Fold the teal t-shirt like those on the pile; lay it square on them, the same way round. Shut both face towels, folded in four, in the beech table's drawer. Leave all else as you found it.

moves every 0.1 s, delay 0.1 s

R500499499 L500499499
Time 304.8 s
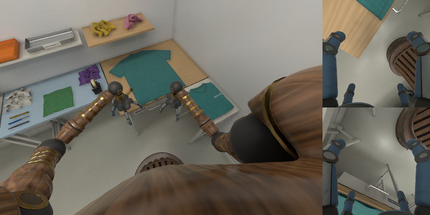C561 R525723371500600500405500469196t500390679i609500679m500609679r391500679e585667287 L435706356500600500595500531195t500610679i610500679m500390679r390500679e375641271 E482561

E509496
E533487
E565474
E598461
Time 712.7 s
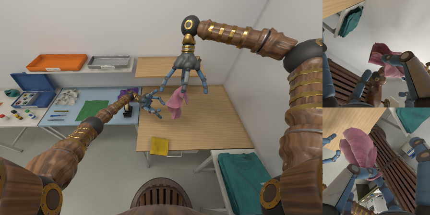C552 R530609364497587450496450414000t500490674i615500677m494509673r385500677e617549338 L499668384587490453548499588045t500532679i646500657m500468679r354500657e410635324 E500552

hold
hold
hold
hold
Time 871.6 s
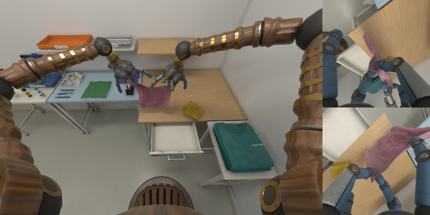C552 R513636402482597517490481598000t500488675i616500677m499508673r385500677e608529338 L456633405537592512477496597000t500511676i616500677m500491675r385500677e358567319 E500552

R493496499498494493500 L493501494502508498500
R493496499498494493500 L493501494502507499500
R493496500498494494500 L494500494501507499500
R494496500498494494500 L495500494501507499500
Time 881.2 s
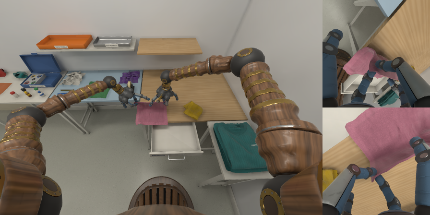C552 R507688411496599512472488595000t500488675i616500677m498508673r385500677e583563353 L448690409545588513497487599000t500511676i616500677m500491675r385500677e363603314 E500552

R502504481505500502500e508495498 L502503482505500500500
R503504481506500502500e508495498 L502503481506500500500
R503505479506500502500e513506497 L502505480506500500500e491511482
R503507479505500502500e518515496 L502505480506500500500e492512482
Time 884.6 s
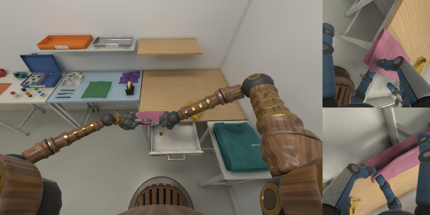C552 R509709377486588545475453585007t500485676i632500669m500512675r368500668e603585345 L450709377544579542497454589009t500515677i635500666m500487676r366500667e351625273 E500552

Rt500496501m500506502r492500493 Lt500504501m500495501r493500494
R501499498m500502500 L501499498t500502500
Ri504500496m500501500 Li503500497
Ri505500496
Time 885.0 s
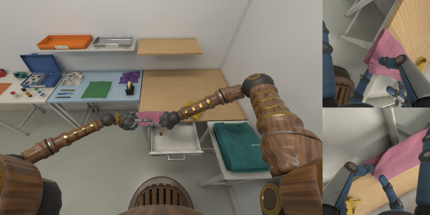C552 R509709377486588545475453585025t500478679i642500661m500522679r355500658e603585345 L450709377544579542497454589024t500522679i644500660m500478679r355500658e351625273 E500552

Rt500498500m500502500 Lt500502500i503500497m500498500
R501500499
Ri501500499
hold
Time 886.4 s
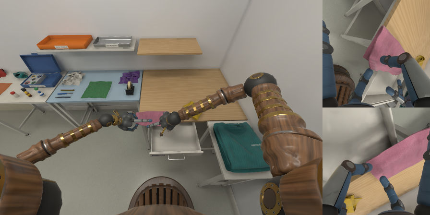C552 R509705374486588545475453585035t500473679i646500657m500527679r354500657e605584344 L450705374544579543498453588035t500527679i643500660m500473679r354500658e350624269 E500552

R505486490502502500500t500498500m500502500 L495496498505509499500t500502500m500498500
R506486490502503500500 L492498499507512498500t500501500
R509486490501504500500t500498500m500502500 L491498499507513498500t500502500m500498500
R512487489502503500500e508494497 L489497501508514498500
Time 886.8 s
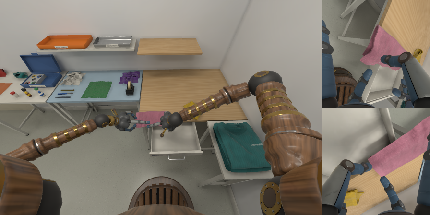C552 R511699370487587547477451584039t500471679i646500657m500529679r354500657e607581344 L447702373551575543507447585039t500529679i643500660m500471679r354500658e345616270 E500552

R513487489502503501500t500498500m500502500 L488498502508513498500t500502500m500498500
R512490492t500499500 L488498503506510498500e495452536
R510493494501502500500 L490498505505508499500e499471524
R510494495 L490499505504506500500e500499501
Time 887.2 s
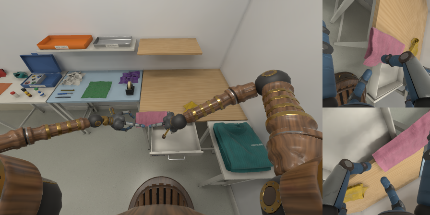C552 R516694366488586549481450584042t500469679i646500657m500531679r354500657e613579342 L443701373560569540520438576042t500531679i643500660m500469679r354500658e340596281 E500552

R510493494501502500500t500499500m500501500 L491499504504507499500t500501500m500499500e501526480
R513492493502502500500 L489499505505509499500e504543468
R515492493502502500500m500502500 L487498507506510499500t500501500m500498500e509545471
R516493494501502500500t500499500 L487499509506510498500e511537481
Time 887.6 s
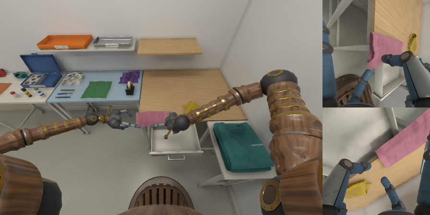C552 R521690364490585551484448584044t500468679i646500657m500531679r354500657e616577340 L438701376565566538528433568044t500532679i643500660m500469679r354500658e340603275 E500552

R513495495501502500500 L490499509505508498500m500499500e510526491
L495500505e506513498
Le502503501
L500499499
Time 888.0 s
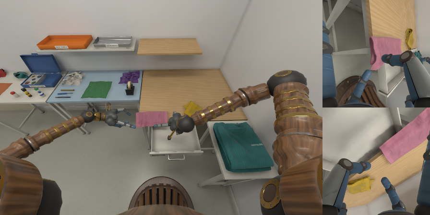C552 R526689362491585553486447583046t500467679i646500657m500533679r354500657e620576338 L433701380571561534533428560046t500532679i643500660m500467679r354500658e344614269 E500552

hold
R503499498500499500500 L501499500501500500500
R506499497500495497500 L502500502502502500500
R509499496500492495500 L502501503503504500500
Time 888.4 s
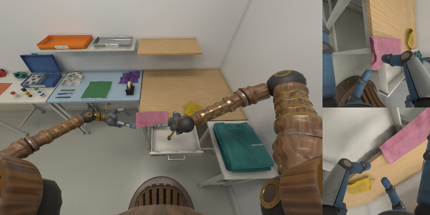C552 R526689362491585552485447583046t500467679i646500657m500533679r354500657e621576337 L433701380571561534533427560046t500532679i643500660m500467679r354500658e344615269 E500552

R509500495500491495500 L502502504503505500500
R509500495499491494500t500499500 L502503505503505499500t500501500m500499500
R510499495499490494500 L502502505503505499500
R511499495500490494500e504490498 L502502505503506500500
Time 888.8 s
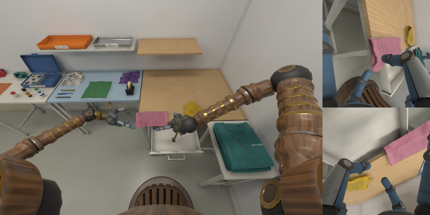C552 R529689361492586551470449581046t500467679i646500657m500533679r354500657e620570338 L433702382574559532537425554046t500533679i643500660m500467679r354500658e346619270 E500552

R511499495500490493500e507496496 L503502505503506500500
R511500494499489493500e507495496 L503502505504505499500t500501500m500499500
R511500494500489493500e507496496 L502503505504505499500
R510500494500489493500m500501500e509500494 L502503505504506499500
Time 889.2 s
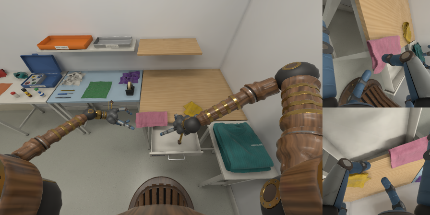C552 R533689359492586550454453575047t500466679i646500657m500533679r354500657e623567337 L434704384577557528540422548047t500533679i643500660m500466679r354500658e350624272 E500552

R510498494500488493500e511498493 L502502505504507500500
R511500494499488492500e509499494 L502502505504507500500t500501500m500499500
R511500494499488492500e509501493 L504503504504506499500e507506509
R510498494500487492500t500499500m500501500e506497495 L502502504504506499500e511507512
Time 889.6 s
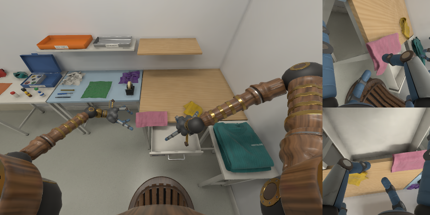C552 R538688356493588547434460564048t500466679i646500657m500534679r354500657e627566334 L435705387580555523544419538049t500534679i643500660m500465679r354500658e354627276 E500552

R509499493500487492500e502492500 L502503503504507499500
R509500493500487492500e502493500 L503503503504507499500t500501500
R509500494500486492500e504498497 L503503501504507499500
R509499494500486492500e506499496 L502503501504506499500
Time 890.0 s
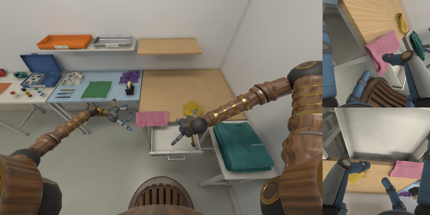C552 R542688354495589546418470549049t500466679i646500657m500534679r354500657e629564333 L436706388584552518546416528051t500535679i643500660m500465679r354500658e358630280 E500552

R509500493499486492500e507500496 L502504500503505500500
R508500492499485492500e507501495 L503503500503504500500
R508501492499485492500e508502494 L502503500502503500500
R508501492500485492500t500499500m500501500e507502495 L502504500502503500500
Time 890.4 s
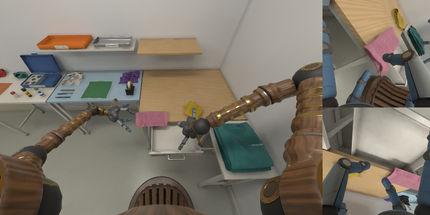C552 R545688351496590544406481529050t500465679i646500657m500535679r354500657e632564330 L437708389585550514547414520051t500536679i643500660m500465679r354500658e361632284 E500552

R507501492500485493500 L502504500502504500500
R508502493499485493500e505499496 L502503499502504499500
R507502493499484492500e509505493 L502504500502503499500
R506501493500487493500e506505494 L503503500502503500500e506503506
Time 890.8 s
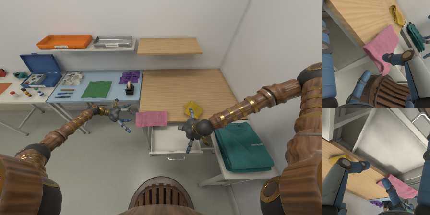C552 R549689348496591542400493506051t500465679i646500657m500535679r354500657e635563328 L437710389587549511547413515051t500536679i643500660m500465679r354500658e363633286 E500552

R503500496500493497500 Le505500506
R501500498
hold
R500500499500501500500
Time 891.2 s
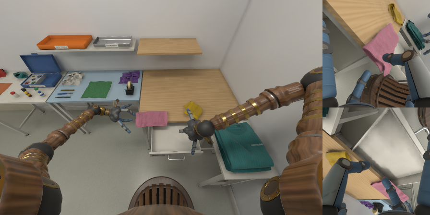C552 R550690346496591541400499493051t500465679i646500657m500535679r354500657e636564326 L438711389587548509547413512051t500536679i643500660m500465679r354500658e365633288 E500552

hold
hold
R503501496500493497500t500499500m500501500e502501498 L501501499501502500500e503500503
R505502493500486493500e504502497 L502503499502503500500e507501509
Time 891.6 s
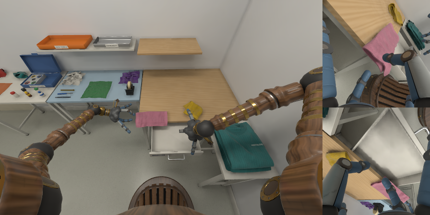C552 R550690346496591541400499494051t500465679i646500657m500535679r354500657e636564326 L438711389587549509547413512051t500536679i643500660m500465679r354500658e365634288 E500552

R506502493500484492500e504503496 L503503500503504499500
R506502493499485492500e502504497 L503502500503504499500
R505503493499485492500e502503498 L502502499502504500500e505502506
R504502494500485492500e502503498 L502501499502504500500e504501506
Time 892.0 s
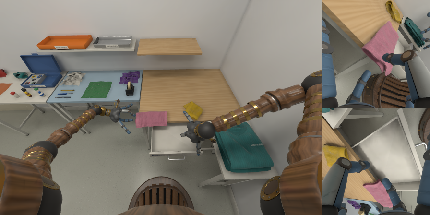C552 R552691344498592540405510472053t500464679i646500657m500536679r354500657e638566324 L439713389588547506547412506051t500536679i643500660m500465679r354500658e367634291 E500552

R504502494500485493500e502502498 L503499500502503500500
R503502494499485493500t500499500m500501500e502505497 L503499500501502500500
R503502494500485493500e503505497 L504499499501501500500
R503503494500485493500e503506497 L504500499
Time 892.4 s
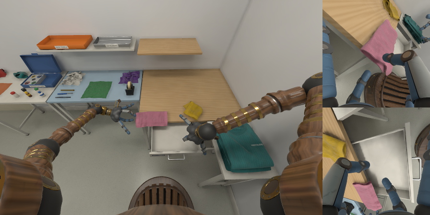C552 R554692342499592539416520450053t500464679i646500657m500536679r354500657e639568323 L440713389588547503547412502051t500536679i643500660m500465679r354500658e369634293 E500552

R503502495500485493500e503505497 L504499499
R502502495500486494500e503507496 L505499499
R502502496500486494500e503506496 L505498499
R502502496500486494500e501504498 L506499499
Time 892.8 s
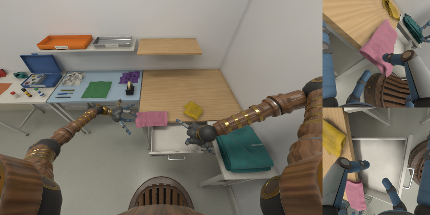C552 R555694340500592538430527434055t500463679i646500657m500537679r354500657e641570321 L441714389588547503547412501051t500536679i643500660m500465679r354500658e369635293 E500552

R502502496500487494500e499500502 L506499499
R502502495499487494500e497501502 L506499499
R502502496499487494500e501504498 L505499500
R501502496500488495500t500499500m500501500e502506497 L506499499
